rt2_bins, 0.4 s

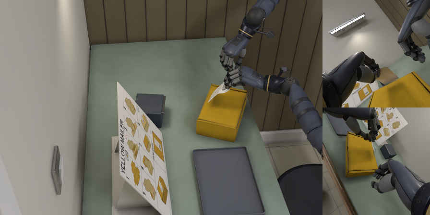R 516 -60 938, 0 0 -100, 67 74 0, 13, tips 15 33 124, 21 61 125, 4 61 126, -13 62 122, -28 63 110. L 524 87 976, 76 -9 -65, -64 7 -76, 0, tips 15 -42 123, 21 -52 125, 4 -54 124, -12 -49 120, -27 -51 109. Base. Camera 480 1451 2017, 17 -74 -65, -98 -21 -1

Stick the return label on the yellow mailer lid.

0 128 128 128 128 128 128 221 128 128 128 128 128 128 128 128 128 128 128 128 128 128 128 123 129 102 128 128 128 255 127 128 128 128 128 128 128 128 128 128 128 128 128 128 128 128 128 128
